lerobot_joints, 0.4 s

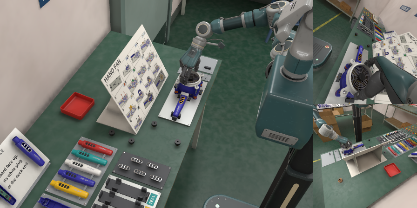R joints 56 82 -80 92 125 -55 -84, 424 -361 845, 0 1 -100, 27 96 1, 90, tips 15 -5 124, 23 99 126, 6 100 126, -10 44 56, -22 42 51. Torso joints 710. Base. Camera 184 906 1963, 21 -66 -72, -94 -35 5
{"j1.pos": 55.8, "j2.pos": 81.6, "j3.pos": -80.4, "j4.pos": 91.6, "j5.pos": 125.2, "j6.pos": -55.2, "j7.pos": -84.2, "grip.pos": 94, "thumb_x.pos": 15.0, "thumb_y.pos": -5.4, "thumb_z.pos": 124.2, "index_x.pos": 23.4, "index_y.pos": 99.4, "index_z.pos": 125.6, "middle_x.pos": 6.3, "middle_y.pos": 99.6, "middle_z.pos": 125.7, "ring_x.pos": -10.2, "ring_y.pos": 43.5, "ring_z.pos": 55.6, "little_x.pos": -22.1, "little_y.pos": 42.1, "little_z.pos": 50.7, "t1.pos": 710.3, "forward.pos": 0.0, "left.pos": 0.0, "turn_left.pos": 0.0}

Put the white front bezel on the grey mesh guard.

{"j1.pos": 55.9, "j2.pos": 81.6, "j3.pos": -80.4, "j4.pos": 91.7, "j5.pos": 125.2, "j6.pos": -55.2, "j7.pos": -84.1, "grip.pos": 100, "thumb_x.pos": 11.0, "thumb_y.pos": -20.9, "thumb_z.pos": 118.9, "index_x.pos": 24.3, "index_y.pos": 110.5, "index_z.pos": 122.4, "middle_x.pos": 6.8, "middle_y.pos": 110.8, "middle_z.pos": 124.0, "ring_x.pos": -10.3, "ring_y.pos": 43.7, "ring_z.pos": 55.5, "little_x.pos": -21.7, "little_y.pos": 42.1, "little_z.pos": 50.6, "t1.pos": 710.3, "forward.pos": 0.0, "left.pos": -0.1, "turn_left.pos": 0.0}
